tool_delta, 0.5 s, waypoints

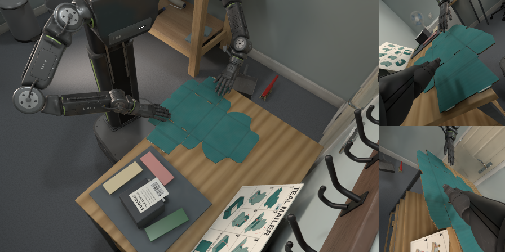R -99 1039 735, 13 99 2, 97 -13 21, 23, tips 46 87 63, 23 120 82, 4 126 88, -15 123 81, -33 102 73. L 236 1030 941, -5 99 -9, 48 11 87, 24, tips 47 -87 62, 23 -120 82, 4 -128 87, -15 -121 82, -33 -102 74. Base. Camera 1868, 6 83 56, 100 -7 0

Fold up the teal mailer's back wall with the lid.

R570477505507502489501t500500500i500500499m500503497r500497503l500501498 L400515533521495474501t500500501i500500500m500500500r500500499l499499498 B500500500
